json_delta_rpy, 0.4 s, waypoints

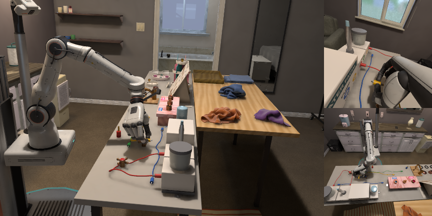R 602 -193 61, 33 -13 -94, -36 -93 0, 0, tips 25 51 154, 28 80 156, 9 64 89, -15 61 79, -31 60 72. Base. Camera 547 -1403 672, 9 94 -34, 100 -8 4

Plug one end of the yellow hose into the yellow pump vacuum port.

{"arm": {"position": {"x": 19.1, "y": -21.7, "z": -18.6}, "rotation": {"roll": 0.0, "pitch": -0.7, "yaw": 8.4}, "thumb": {"thumb_x": 3.0, "thumb_y": 16.0, "thumb_z": -7.0}, "index": {"index_x": 1.2, "index_y": -14.9, "index_z": -8.2}, "middle": {"middle_x": 0.0, "middle_y": -0.2, "middle_z": 0.2}, "ring": {"ring_x": -0.3, "ring_y": 0.5, "ring_z": -0.3}, "little": {"little_x": 0.8, "little_y": -0.4, "little_z": 0.1}}, "base": {"forward": 0.1, "left": -0.1, "turn_left": 0.0}}
